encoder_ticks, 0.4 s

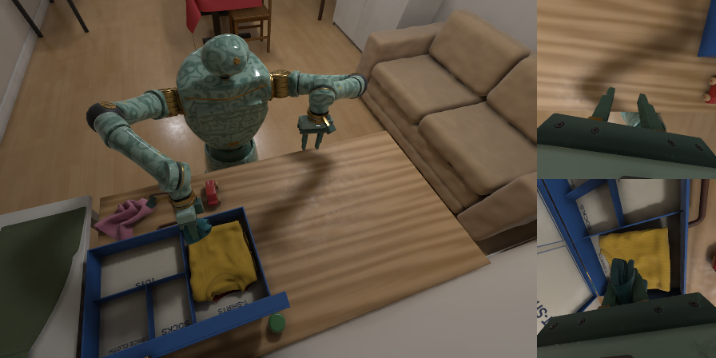R joints 148 31 -125 82 -94 79 110, 691 -221 959, 38 0 -93, -93 -1 -38, 17. L joints 131 56 -79 116 154 -129 101, 491 242 990, 16 -5 -99, -16 -99 3, 41. Torso joints 136. Base. Camera 1005 -112 1677, -51 19 -84, 30 95 4
3728,2400,624,2977,982,2941,3300,17,3533,2686,1154,3372,3797,576,3199,41,136,0,0,2048

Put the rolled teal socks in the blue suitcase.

3729,2401,624,2978,982,2941,3300,15,3534,2686,1154,3372,3797,576,3200,41,136,35,-44,2048
